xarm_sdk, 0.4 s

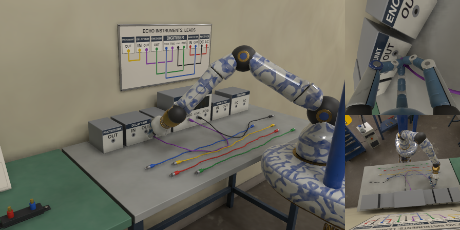R 679 293 918, 80 -8 -60, -60 5 -80, 3, tips 0 -6 141, 11 2 144, -11 3 144. Base. Camera -330 1025 1435, 72 -61 -33, -64 -77 2
arm.set_servo_cartesian([678.6, 293.1, 917.9, -126.9, -0.7, -95.3])
arm.set_gripper_position(17)
arm.move_thumb(0.0, -5.9, 141.3)
arm.move_index(10.8, 2.1, 143.5)
arm.move_middle(-11.0, 3.1, 143.9)
base.move(0.0, 0.0, 0.0)

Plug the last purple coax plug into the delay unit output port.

arm.set_servo_cartesian([686.4, 293.1, 918.3, -126.8, -0.7, -95.7])
arm.set_gripper_position(0)
arm.move_thumb(0.0, -3.5, 139.5)
arm.move_index(-3.7, -0.9, 135.8)
arm.move_middle(4.8, -0.2, 135.8)
base.move(-0.1, 0.0, 0.0)
